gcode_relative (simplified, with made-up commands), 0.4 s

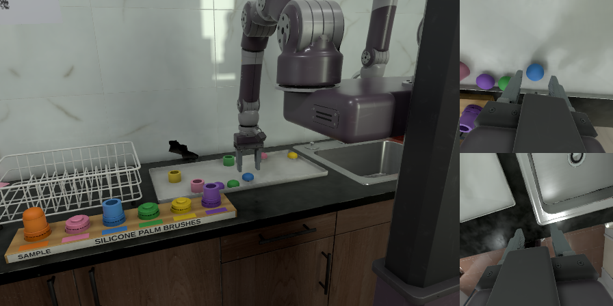R 334 -218 199, 13 -1 -99, -11 -99 0, 55. L 461 145 55, 0 0 -100, -11 -99 0, 56. Base. Camera -492 554 451, 89 -32 -31, -34 -94 -2

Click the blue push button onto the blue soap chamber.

T2 G91 G1 X-0.5 Y2.4 Z-22.6 A0.0 B0.0 C0.2 S55.9
